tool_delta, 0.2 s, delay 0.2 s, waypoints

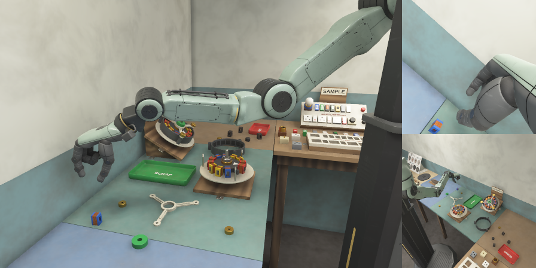R -305 351 699, -22 97 3, -97 -23 10, 19, tips 20 30 149, 20 83 150, 8 53 90, -13 48 80. Base. Camera 512, 0 32 95, 100 0 0

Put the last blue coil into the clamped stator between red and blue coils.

R501490544500501501501t500500500i499501500m500500500r500500499
